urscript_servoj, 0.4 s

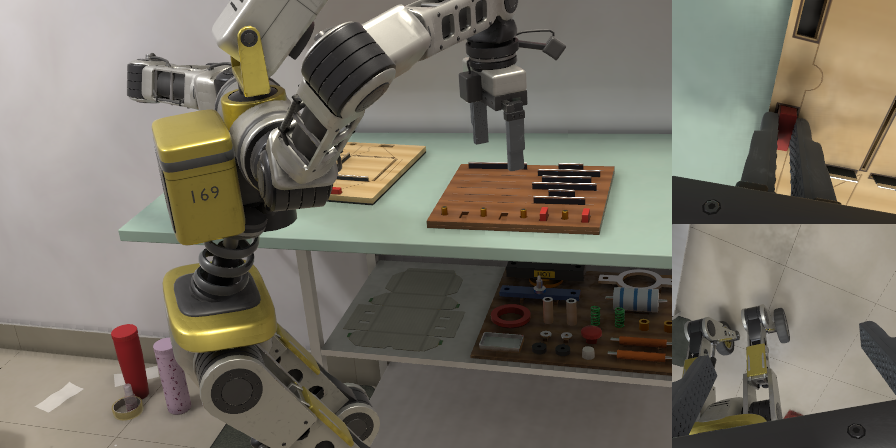R joints -7 131 30 113 -45 90 -143, 330 -280 327, 0 0 -100, 0 -100 0, 110. L joints 91 124 -107 74 94 -74 -1, 62 706 31, 0 0 -100, 75 -66 -1, 11. Torso joints 351. Base. Camera -159 -1466 811, 19 89 -41, 96 -25 -12
servoj([-0.1179, 2.2796, 0.5232, 1.9802, -0.7915, 1.5652, -2.4976]) # right
rq_move(0) # right
servoj([1.5875, 2.1619, -1.8679, 1.2964, 1.6350, -1.2959, -0.0178]) # left
rq_move(230) # left
set_torso([0.351])
set_base([0.000, 0.000, 0.0000])

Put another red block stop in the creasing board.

servoj([1.5905, 2.1578, -1.8713, 1.2861, 1.6425, -1.3009, -0.0255]) # left
rq_move(197) # left
set_base([0.000, 0.000, 0.0002])
